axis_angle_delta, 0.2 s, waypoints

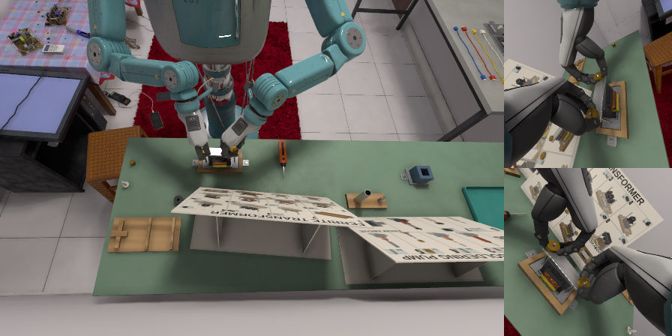R 496 -16 900, -1 1 -100, 98 20 -1, 17, tips 13 30 124, 24 61 125, 7 63 124. L 496 81 900, 0 1 -100, -61 79 1, 17, tips 15 -31 124, 24 -63 125, 6 -62 124. Base. Camera 868 86 1558, -42 6 -90, 3 100 6

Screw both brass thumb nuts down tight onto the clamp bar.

right position: 0.2 0.0 0.0; rotation: -0.02 -0.01 -1.00 24.4; gripper: 0.2; thumb: 0.4 1.2 -0.3; index: -0.1 -0.4 -0.1; middle: 0.0 -0.5 -0.1
left position: 0.1 -0.1 0.0; rotation: -0.01 0.02 -1.00 23.9; gripper: 0.1; thumb: 0.0 -1.0 -0.3; index: -0.1 0.6 -0.2; middle: 0.1 0.3 -0.1
base: 0.0 0.0 0.0
